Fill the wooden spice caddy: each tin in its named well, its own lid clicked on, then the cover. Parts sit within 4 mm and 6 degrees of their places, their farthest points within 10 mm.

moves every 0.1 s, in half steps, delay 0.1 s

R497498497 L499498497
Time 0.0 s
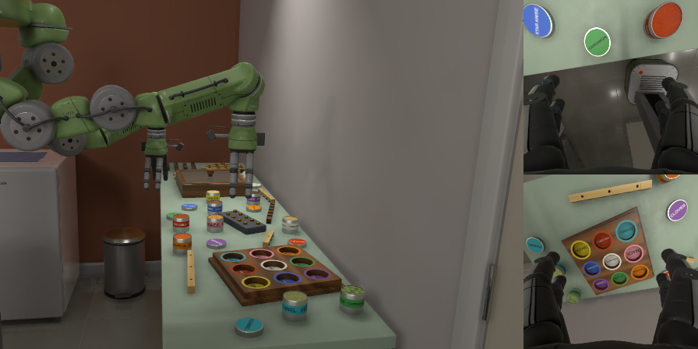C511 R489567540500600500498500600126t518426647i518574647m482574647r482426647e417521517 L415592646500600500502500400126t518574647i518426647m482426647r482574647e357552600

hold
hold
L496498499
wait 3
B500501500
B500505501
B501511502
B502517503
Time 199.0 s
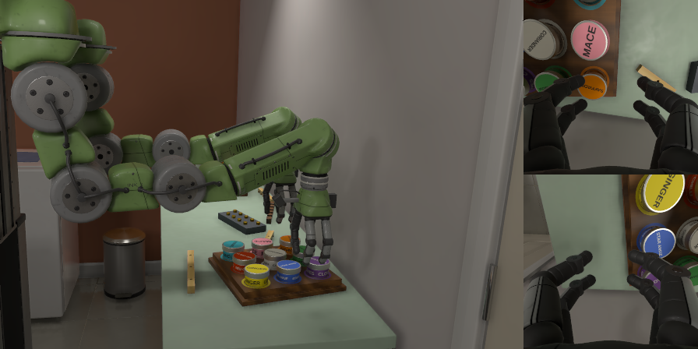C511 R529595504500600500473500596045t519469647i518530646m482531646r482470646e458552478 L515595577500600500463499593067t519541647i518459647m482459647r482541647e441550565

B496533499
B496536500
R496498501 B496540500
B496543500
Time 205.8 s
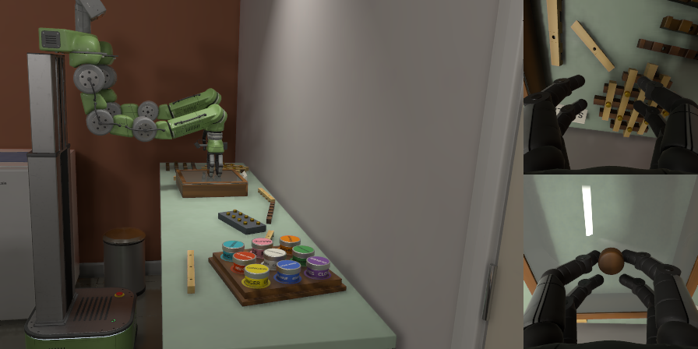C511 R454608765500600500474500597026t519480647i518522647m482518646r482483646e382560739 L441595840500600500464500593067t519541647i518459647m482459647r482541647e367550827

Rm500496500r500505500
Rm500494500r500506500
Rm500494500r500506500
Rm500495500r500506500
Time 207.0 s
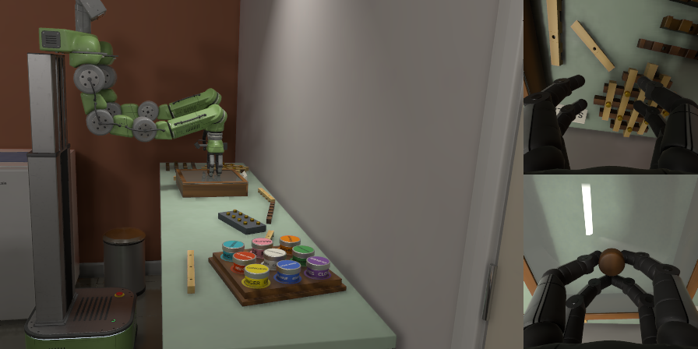C511 R454608765500600500474500597018t519484645i518518645m482505646r482496646e382560739 L441595840500600500464500593067t519541647i518459647m482459647r482541647e367550827

hold
R500496500
hold
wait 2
R497496497
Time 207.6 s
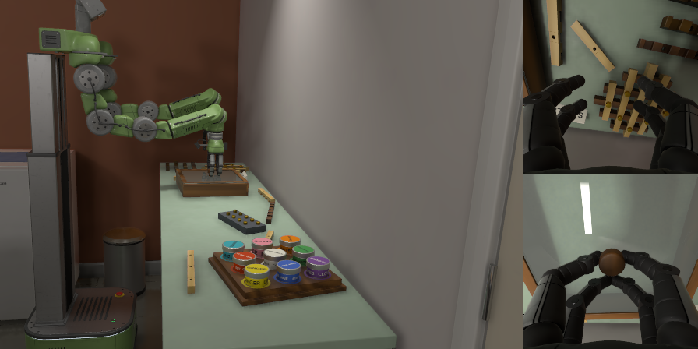C511 R454608765500600500474500597018t519484645i518518645m482505646r482496646e382560739 L442595840500600500464500593067t519541647i518459647m482459647r482541647e367550827

R497492497
R498480499
R498464499
R498436499
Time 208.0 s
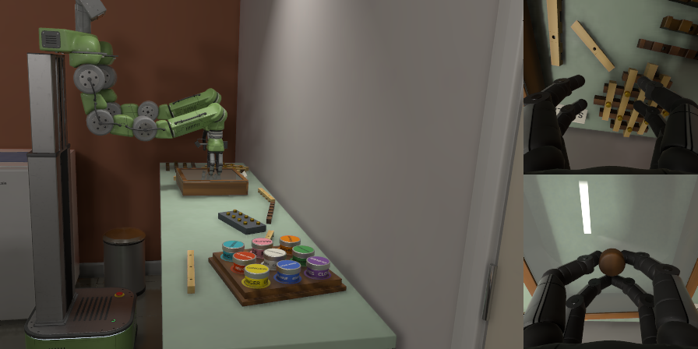C511 R454605765500600500474500597018t519484645i518518645m482505646r482496646e383558739 L441595840500600500464500593067t519541647i518459647m482459647r482541647e367550827

R499416496
R509422473500496500500
R519442449499490502500
R524456434499488502500
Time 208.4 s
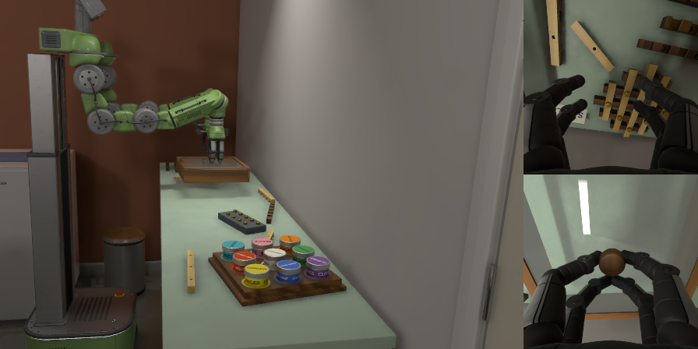C511 R456591760500600500471500596018t519484645i518518645m482505646r482496646e385549737 L441595840500600500464500593067t519541647i518459647m482459647r482541647e367550827

R525458432500488500500
R518468447500492500500
R512474464498494499500
R504484482
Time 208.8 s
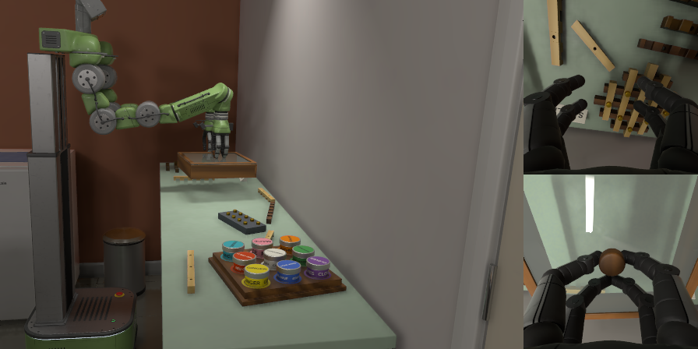C511 R461584749500600500465500594018t519484645i518518645m482505646r482496646e388544733 L442595840500600500464499593067t519541647i518459647m482459647r482541647e367550827

R500492494
hold
hold
hold
hold
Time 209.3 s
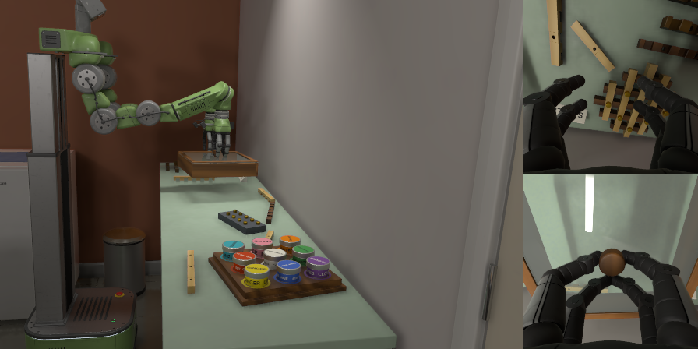C511 R461584748500600499465501594018t519484645i518518645m482505646r482496646e388543733 L442595840500600500464499593067t519541647i518459647m482459647r482541647e367550827

hold
R496498501
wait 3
B500499500
B500496500
B501491500
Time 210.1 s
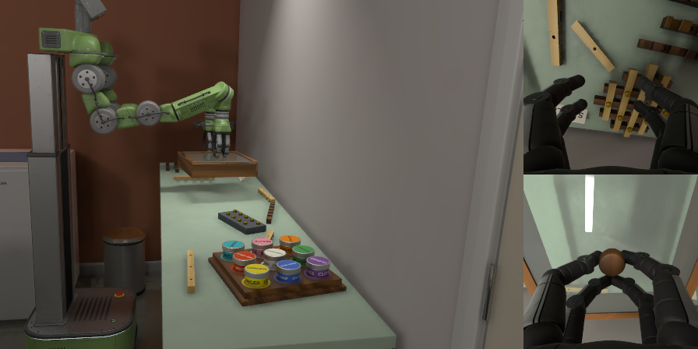C511 R461584748500600499465501594018t519484645i518518645m482505646r482496646e388543732 L442595840500600500464500593067t519541647i518459647m482459647r482541647e367550826

B501485500
B502480500
B502475501
B502470501
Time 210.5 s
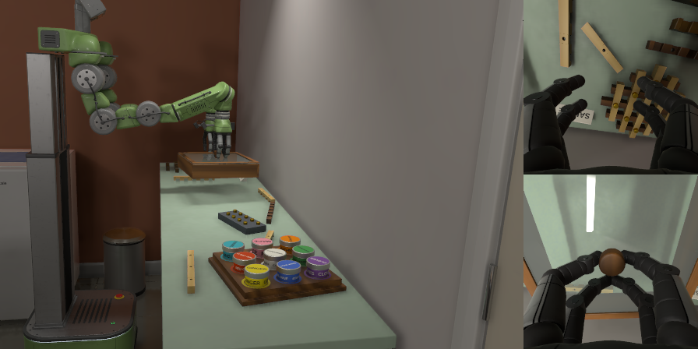C511 R463584741500600499465501594018t519484645i518518645m482505646r482496646e390543725 L443595832500600500464500593067t519541647i518459647m482459647r482541647e369550819

B502465501
B503461500
B504457501
B504453501
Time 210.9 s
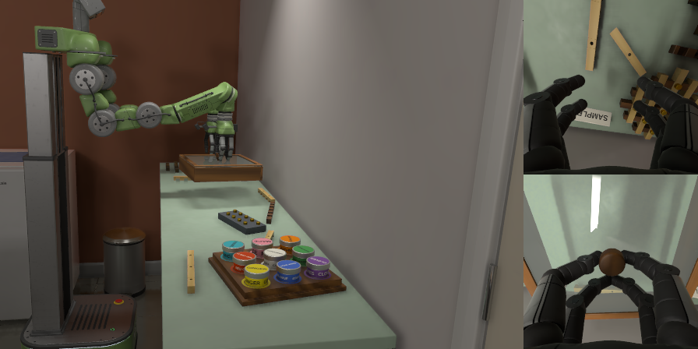C511 R467584726500600499465501594018t519484645i518518645m482505646r482496646e394543710 L447595817500600500464500593067t519541647i518459647m482459647r482541647e373550804

R499498496 B504449501
B504446500
B504443501
B505439501
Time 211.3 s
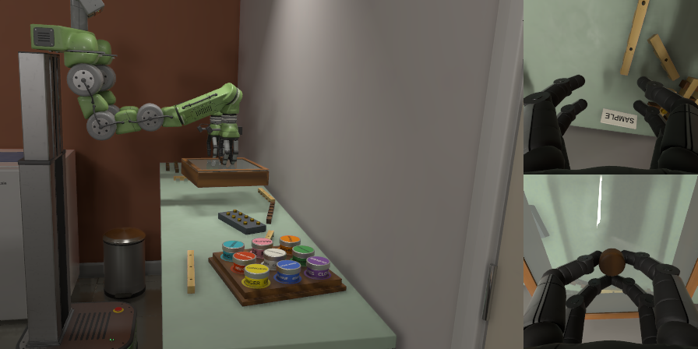C511 R473584704500600499464501593018t519484645i518518645m482505646r482496646e400543689 L452595796500600500464500593067t519541647i518459647m482459647r482541647e378550783

B505436501
B505434501
B505432501
Rt500524488 B506430501
